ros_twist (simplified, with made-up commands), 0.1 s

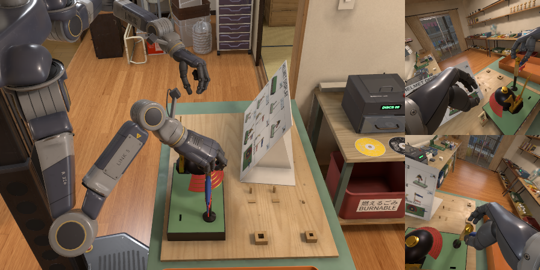R 442 -237 288, 14 25 -96, 89 -46 1, 36, tips 15 21 124, 24 72 126, 7 72 125, -10 41 63, -21 39 58. L 463 64 329, -3 -49 -87, -83 49 -25, 19, tips 15 -30 125, 24 -63 125, 6 -63 126, -10 -40 66, -21 -39 60. Base. Camera 310 -951 975, 13 77 -63, 98 -19 -3

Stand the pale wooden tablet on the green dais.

right_twist: {linear: {x: -0.002, y: -0.001, z: 0.075}, angular: {x: 0.00, y: 0.00, z: 0.00}}
right_gripper: {position: 0.036}
right_thumb: {thumb_x: 0.000, thumb_y: 0.000, thumb_z: 0.000}
right_index: {index_x: 0.000, index_y: 0.000, index_z: 0.000}
right_middle: {middle_x: 0.000, middle_y: 0.000, middle_z: 0.000}
right_ring: {ring_x: 0.000, ring_y: 0.000, ring_z: 0.000}
right_little: {little_x: 0.000, little_y: 0.000, little_z: 0.000}
left_twist: {linear: {x: 0.022, y: 0.000, z: -0.075}, angular: {x: 0.03, y: 0.13, z: 0.17}}
left_gripper: {position: 0.020}
left_thumb: {thumb_x: 0.000, thumb_y: 0.000, thumb_z: 0.000}
left_index: {index_x: 0.000, index_y: 0.000, index_z: 0.000}
left_middle: {middle_x: 0.000, middle_y: 0.000, middle_z: 0.000}
left_ring: {ring_x: 0.000, ring_y: 0.000, ring_z: 0.000}
left_little: {little_x: 0.000, little_y: 0.000, little_z: 0.000}
cmd_vel: {linear: {x: 0.000, y: 0.000}, angular: {z: 0.00}}
